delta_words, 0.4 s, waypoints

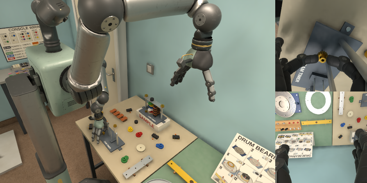R 198 314 530, 0 100 0, -64 0 77, 126, tips 0 -75 145, 23 74 147, 0 74 147, -23 74 147. L -245 902 887, 6 100 3, 52 -6 85, 13, tips 0 19 129, 23 -79 145, 0 -12 131, -23 -78 145. Base. Camera 939, 0 53 85, 100 0 0

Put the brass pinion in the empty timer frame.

R right 0 tipaway 0 L down 8 tipaway 0 close 13t500494497i500500500m500507496r500500500 B500500500
